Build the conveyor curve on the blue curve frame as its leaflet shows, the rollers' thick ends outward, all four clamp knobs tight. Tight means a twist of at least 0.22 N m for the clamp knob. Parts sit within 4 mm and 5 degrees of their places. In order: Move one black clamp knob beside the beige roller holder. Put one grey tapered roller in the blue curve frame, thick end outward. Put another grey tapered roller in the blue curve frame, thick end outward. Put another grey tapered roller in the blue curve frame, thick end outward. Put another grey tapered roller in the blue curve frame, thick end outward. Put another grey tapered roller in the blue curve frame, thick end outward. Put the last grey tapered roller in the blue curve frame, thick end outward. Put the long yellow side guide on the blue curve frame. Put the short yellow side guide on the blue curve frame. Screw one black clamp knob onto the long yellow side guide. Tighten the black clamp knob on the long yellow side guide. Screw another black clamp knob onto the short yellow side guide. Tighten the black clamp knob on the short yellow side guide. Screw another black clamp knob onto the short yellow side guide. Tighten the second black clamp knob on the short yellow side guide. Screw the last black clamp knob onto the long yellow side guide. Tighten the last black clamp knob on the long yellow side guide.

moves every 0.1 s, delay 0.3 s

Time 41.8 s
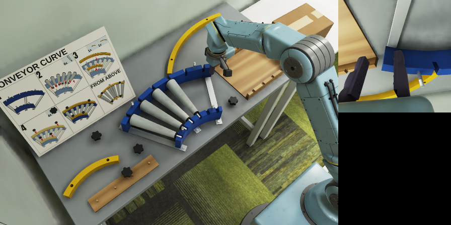C560 R544729431502600496419499442041e587643374

R550504534501498500500
R550504533
R550505533501499501500
R549505533
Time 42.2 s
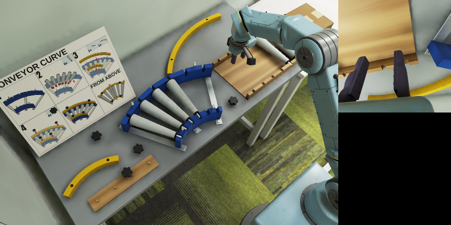C560 R566731447502600497420499440041e598645382

R549505532501499500500
R543504529501498500500
R534502522
R522502514501500500500
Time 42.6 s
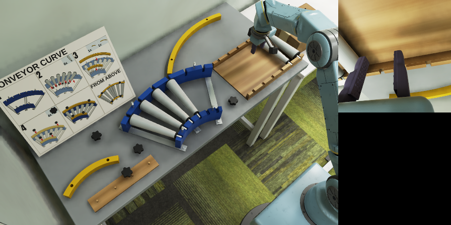C560 R588733462501600498421499438041e609651391

R510501507501500500500
hold
hold
hold
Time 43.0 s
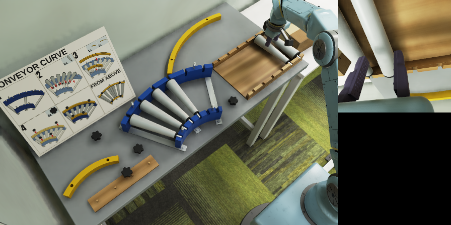C560 R603735472500600499423500437041e617658396

hold
R500506500
R500513500
R500519500
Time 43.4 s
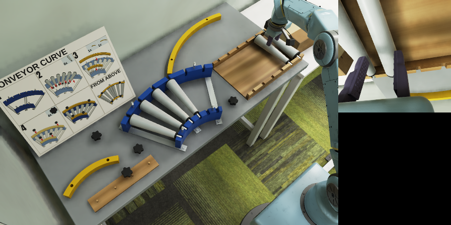C560 R604735473500600499423500437041e617658397

R501521500
R501519500
R500515500500500500460
R500508500
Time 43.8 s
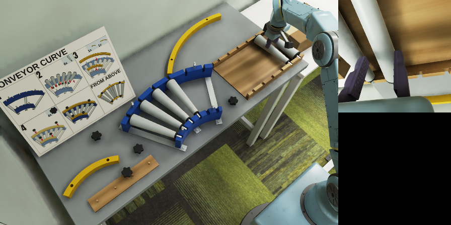C560 R604740473500600499423500437041e617660398

R501503501
hold
hold
hold
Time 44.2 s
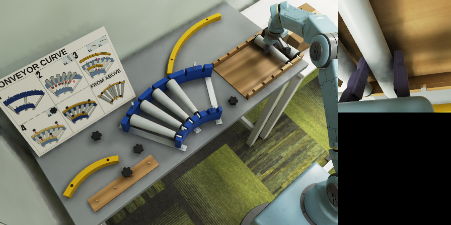C560 R604746473500600499423500437034e617663399

hold
hold
R499490499
R495480497
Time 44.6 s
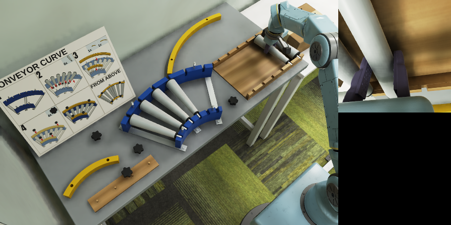C560 R604746473500600499423500437033e617663399

R481473487500502500500
R466473477499504500500
R456475470499504499500
R452479467499504499500
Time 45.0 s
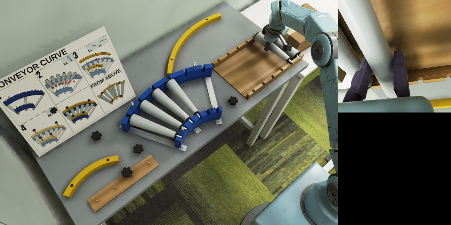C560 R602741472500600499422500437033e617661398

R450483466499505500500
R450484466499505500500
R449485466499504499500
R449485466499505499500
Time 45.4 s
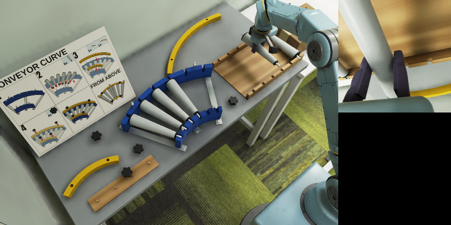C560 R586732460501600498419500442033e607649389

R450485467499505500500
R451485466499505500500e480492481
R449485465499504499500
R450486466499504499500
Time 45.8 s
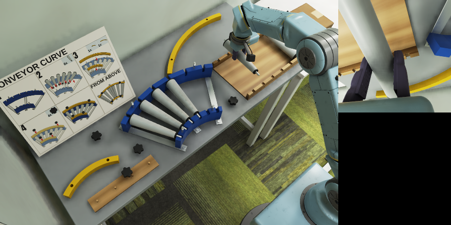C560 R561724443502600497414500449033e596642378

R449489466499505500500
R449494466499505500500
R455509470499504500500
R463522475499503500500
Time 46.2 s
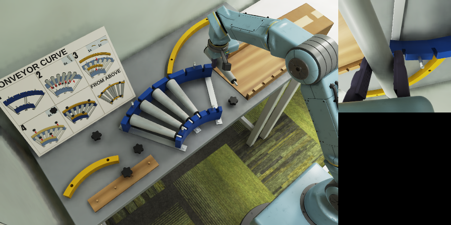C560 R542719429503600496411501454033e587639369

R478526485499502500500
R491522494500501500500
R499512499
R500503500
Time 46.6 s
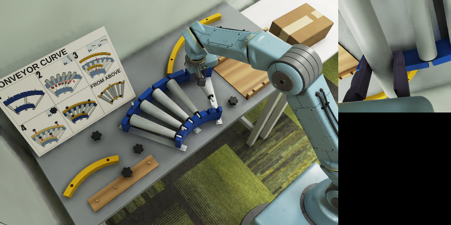C560 R521723414503600494408500461033e576643364

hold
hold
R500507500
R501514500
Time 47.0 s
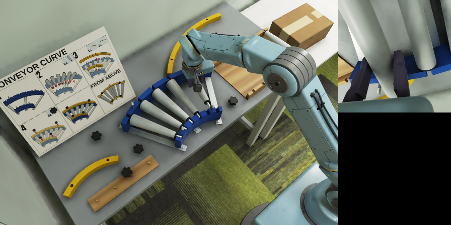C560 R520728413503600494408500461033e573645364

R500519500
R500519500
R500518500
R500515500
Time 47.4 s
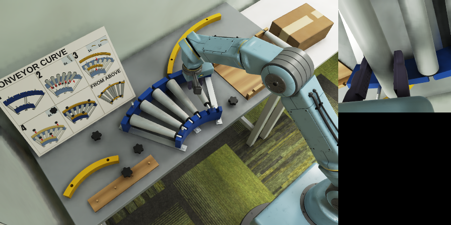C560 R520732413503600494408500461033e573646365

R501509500
hold
R500499500
hold
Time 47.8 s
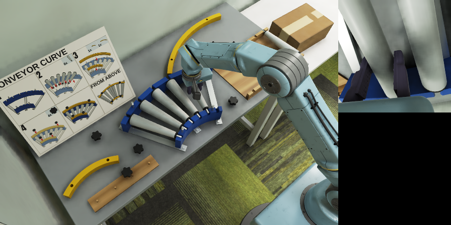C560 R520740413503600494408500461033e571649367

R500500500500500500510
R500500500500500500508
hold
hold
R500498500
